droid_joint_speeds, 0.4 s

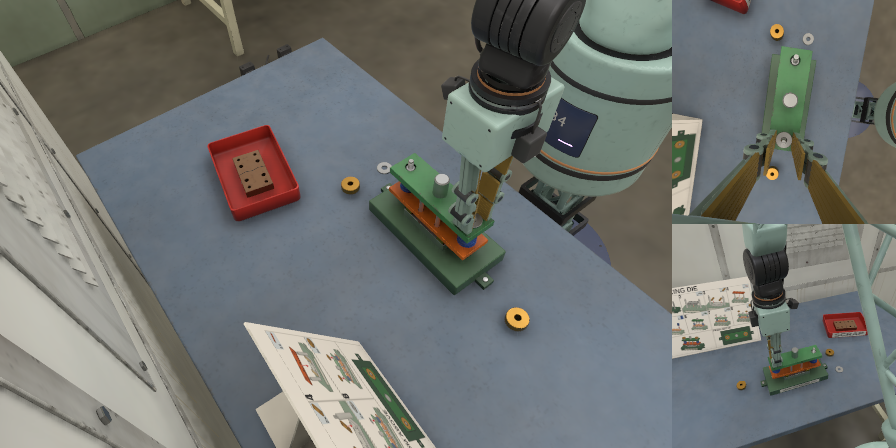R joints -11 29 141 1 9 -80, 500 94 146, 0 0 -100, -100 0 0, 30. Torso joints 220. Base. Camera 929 376 790, -31 -50 -81, -81 59 -6

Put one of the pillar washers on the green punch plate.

[0.00, 0.00, 0.00, 0.00, 0.00, 0.00, 0.73, 0.000, 0.000, 0.000, 0.000]
